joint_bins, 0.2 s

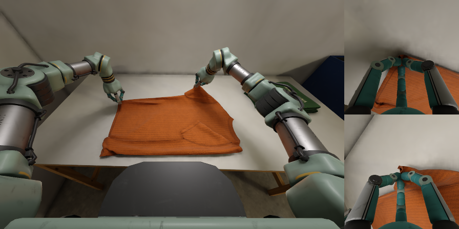R joints 79 24 -66 62 -136 83 -17, 741 -160 897, 47 23 -85, -76 -39 -52, 1, tips 0 -9 144, 7 3 144, -8 2 144. L joints 96 33 -113 56 -102 89 -36, 644 323 841, 5 0 -100, 86 -51 4, 2, tips 0 9 144, 7 -3 144, -9 -5 144. Torso joints 286. Base. Head 0 48. Camera 106 0 1320, 67 0 -75, 0 -100 0

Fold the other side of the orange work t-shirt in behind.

130 132 127 140 126 137 133 25 128 128 128 128 128 128 128 128 128 130 130 128 133 127 128 131 20 128 128 128 128 128 128 128 128 128 128 128 128 128 128 128
